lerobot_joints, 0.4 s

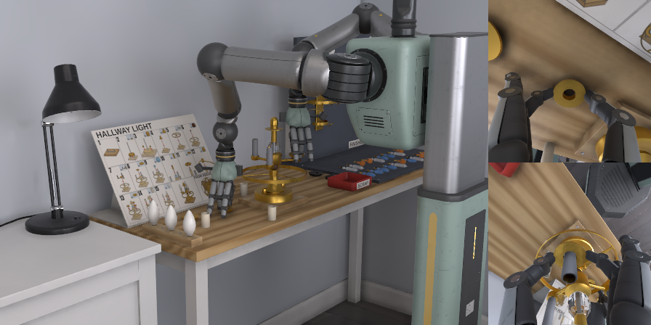R joints 115 22 -116 114 -67 13 37, 465 -91 163, 1 -1 -100, -80 60 -2, 45, tips 0 -32 145, 23 82 144, 0 31 146, -23 78 145. L joints 98 20 -127 88 -56 8 -88, 560 141 17, 1 0 -100, 40 -91 1, 45, tips 0 32 145, 23 -83 144, 0 -31 146, -23 -82 143. Torso joints 696. Base. Camera -858 1639 630, 65 -73 -23, -75 -67 0
{"right_j1.pos": 114.7, "right_j2.pos": 22.3, "right_j3.pos": -116.5, "right_j4.pos": 114.2, "right_j5.pos": -66.5, "right_j6.pos": 13.1, "right_j7.pos": 36.6, "right_grip.pos": 36, "right_thumb_x.pos": 0.0, "right_thumb_y.pos": -31.6, "right_thumb_z.pos": 144.9, "right_index_x.pos": 23.0, "right_index_y.pos": 82.1, "right_index_z.pos": 143.6, "right_middle_x.pos": 0.0, "right_middle_y.pos": 31.0, "right_middle_z.pos": 146.1, "right_ring_x.pos": -23.0, "right_ring_y.pos": 78.1, "right_ring_z.pos": 145.1, "left_j1.pos": 98.1, "left_j2.pos": 20.2, "left_j3.pos": -127.1, "left_j4.pos": 88.0, "left_j5.pos": -55.5, "left_j6.pos": 8.0, "left_j7.pos": -88.2, "left_grip.pos": 35, "left_thumb_x.pos": 0.0, "left_thumb_y.pos": 31.7, "left_thumb_z.pos": 144.8, "left_index_x.pos": 23.0, "left_index_y.pos": -83.2, "left_index_z.pos": 143.5, "left_middle_x.pos": 0.0, "left_middle_y.pos": -30.7, "left_middle_z.pos": 146.0, "left_ring_x.pos": -23.0, "left_ring_y.pos": -82.2, "left_ring_z.pos": 143.1, "t1.pos": 696.3, "forward.pos": 0.0, "left.pos": 0.0, "turn_left.pos": 0.0}

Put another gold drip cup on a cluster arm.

{"right_j1.pos": 114.7, "right_j2.pos": 22.3, "right_j3.pos": -116.5, "right_j4.pos": 114.2, "right_j5.pos": -66.5, "right_j6.pos": 13.1, "right_j7.pos": 36.6, "right_grip.pos": 24, "right_thumb_x.pos": 0.0, "right_thumb_y.pos": -26.6, "right_thumb_z.pos": 143.9, "right_index_x.pos": 23.0, "right_index_y.pos": 81.7, "right_index_z.pos": 143.8, "right_middle_x.pos": 0.0, "right_middle_y.pos": 23.0, "right_middle_z.pos": 145.1, "right_ring_x.pos": -23.0, "right_ring_y.pos": 77.7, "right_ring_z.pos": 145.2, "left_j1.pos": 99.1, "left_j2.pos": 20.5, "left_j3.pos": -126.7, "left_j4.pos": 88.7, "left_j5.pos": -56.2, "left_j6.pos": 8.4, "left_j7.pos": -87.9, "left_grip.pos": 24, "left_thumb_x.pos": 0.0, "left_thumb_y.pos": 22.0, "left_thumb_z.pos": 142.7, "left_index_x.pos": 23.0, "left_index_y.pos": -87.8, "left_index_z.pos": 139.8, "left_middle_x.pos": 0.0, "left_middle_y.pos": -16.0, "left_middle_z.pos": 143.0, "left_ring_x.pos": -23.0, "left_ring_y.pos": -78.2, "left_ring_z.pos": 145.2, "t1.pos": 696.3, "forward.pos": 0.0, "left.pos": 0.1, "turn_left.pos": 0.0}
